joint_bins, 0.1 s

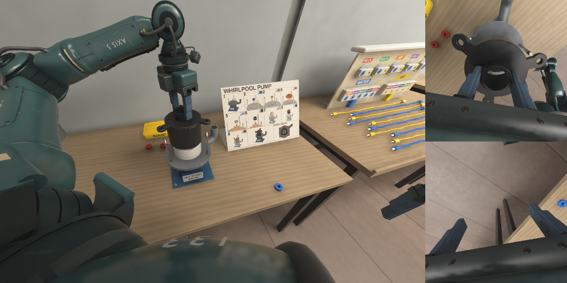R joints -27 133 25 119 -60 66 -138, 383 -279 205, 0 0 -100, 0 100 0, 110. L joints 115 65 -91 109 -73 107 32, 396 305 289, 0 1 -100, -26 -96 0, 49. Torso joints 330. Base. Head 29 41. Camera 103 40 505, 66 36 -66, 48 -88 0

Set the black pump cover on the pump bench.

128 128 128 128 128 128 128 255 138 125 127 121 134 135 126 99 127 128 128 128 128 128
